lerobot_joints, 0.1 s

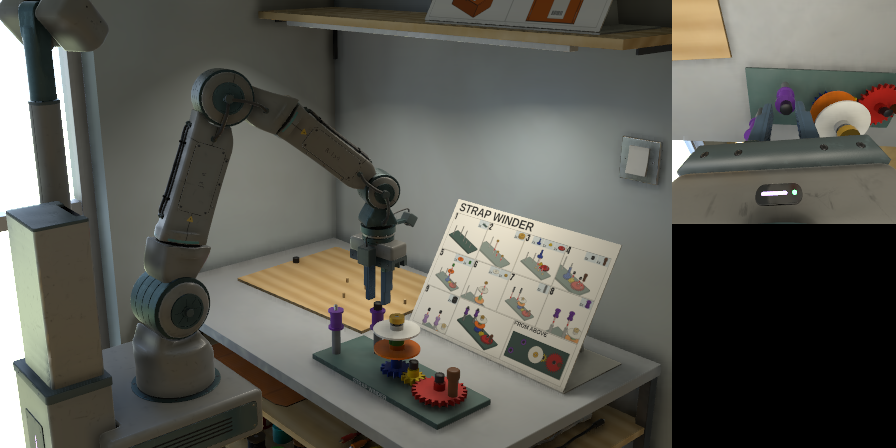R joints -3 14 -21 117 7 50 -30, 460 -114 139, 1 0 -100, 14 -99 0, 30. Torso joints 486. Base. Camera -577 -1307 793, 59 75 -30, 79 -62 -1
{"j1.pos": -2.5, "j2.pos": 13.8, "j3.pos": -21.1, "j4.pos": 116.9, "j5.pos": 6.7, "j6.pos": 50.2, "j7.pos": -30.1, "grip.pos": 27, "t1.pos": 486.0, "forward.pos": 0.0, "left.pos": 0.0, "turn_left.pos": 0.0}

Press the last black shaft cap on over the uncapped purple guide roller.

{"j1.pos": -6.9, "j2.pos": 13.6, "j3.pos": -19.2, "j4.pos": 115.6, "j5.pos": 6.0, "j6.pos": 51.4, "j7.pos": -23.8, "grip.pos": 27, "t1.pos": 485.9, "forward.pos": 0.0, "left.pos": 0.0, "turn_left.pos": 0.0}
